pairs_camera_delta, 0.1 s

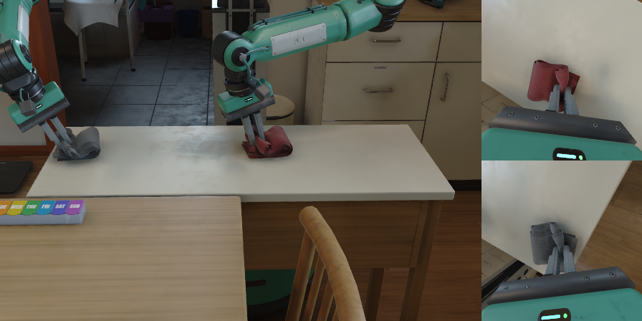R -389 -43 1205, 32 72 61, -81 55 -22, 8. L 34 -52 1226, 24 81 53, -91 38 -15, 9. Base. Camera 1377, 1 -88 -48

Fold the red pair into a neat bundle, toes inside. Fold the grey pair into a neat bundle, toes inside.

R: position x=-2 y=-1 z=-2 rotation rx=+0.0 ry=-0.2 rz=-0.1 grip=+14 | L: position x=-2 y=-1 z=-2 rotation rx=-0.1 ry=-0.1 rz=+0.1 grip=+13 | base forward=+0 left=+0 turn_left=+0.0
